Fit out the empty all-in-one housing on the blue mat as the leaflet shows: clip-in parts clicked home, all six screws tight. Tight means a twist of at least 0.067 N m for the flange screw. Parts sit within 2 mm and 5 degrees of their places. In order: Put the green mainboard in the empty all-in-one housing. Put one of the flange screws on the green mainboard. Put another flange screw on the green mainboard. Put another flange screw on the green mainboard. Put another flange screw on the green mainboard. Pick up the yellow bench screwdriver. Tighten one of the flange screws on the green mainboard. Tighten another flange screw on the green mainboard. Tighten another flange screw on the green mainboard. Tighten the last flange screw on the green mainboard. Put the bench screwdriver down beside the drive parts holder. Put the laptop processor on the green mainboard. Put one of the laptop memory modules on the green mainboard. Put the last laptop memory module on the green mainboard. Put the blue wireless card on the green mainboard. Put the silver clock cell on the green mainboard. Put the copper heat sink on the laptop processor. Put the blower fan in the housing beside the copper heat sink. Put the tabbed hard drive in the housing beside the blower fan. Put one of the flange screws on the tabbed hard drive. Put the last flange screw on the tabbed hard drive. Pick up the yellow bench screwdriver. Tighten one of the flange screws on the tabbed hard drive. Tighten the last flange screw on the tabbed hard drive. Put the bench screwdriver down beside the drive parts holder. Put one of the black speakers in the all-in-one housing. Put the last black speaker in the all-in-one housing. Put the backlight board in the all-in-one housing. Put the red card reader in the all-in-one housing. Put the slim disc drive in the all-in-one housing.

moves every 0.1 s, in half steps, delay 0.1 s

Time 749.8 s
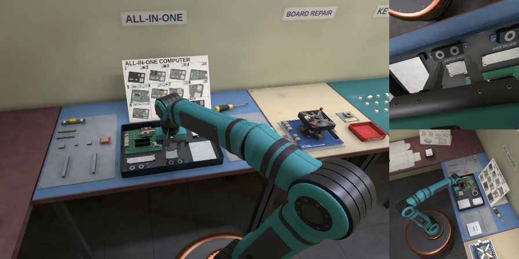C541 R480681424500600500401500485041

R368492564500542500500
R364496565500544500500
R364498564500546500500
R364500565500548500500
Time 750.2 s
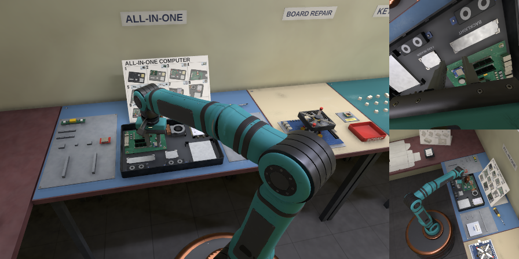C541 R460680434500600500400500506032

R365500564500550502500
R368498565502552502500
R370498564502552501500
R372498563501552502500
